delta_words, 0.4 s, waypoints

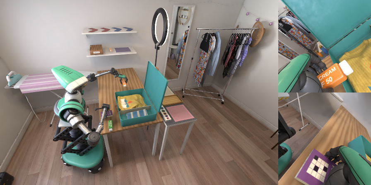R -356 1049 1055, 0 100 0, -31 0 95, 82, tips 15 -4 125, 21 92 126, 4 92 125, -13 92 121, -28 90 109. L -178 879 1455, 14 99 4, -95 15 -27, 40, tips 15 -16 125, 22 -71 125, 3 -71 125, -12 -71 121, -27 -88 110. Base. Camera 1895, 1 58 82, 100 -2 0

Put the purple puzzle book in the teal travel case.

R right 42 up 82 away 2 cw 12 close 15t500516503i500492501m500494500r500496500l500500500 L up 1 close 15t500485498i500508498m501503499r500502499l500499500 B500500500
